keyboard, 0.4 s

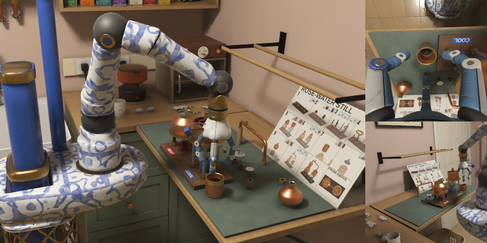R 111 581 1082, -1 100 0, 16 0 99, 74, tips 0 -45 147, 39 22 147, -39 22 147. Base. Camera 708, 1 38 92, 100 -3 0

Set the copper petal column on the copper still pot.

> d4 f27 w3 q1
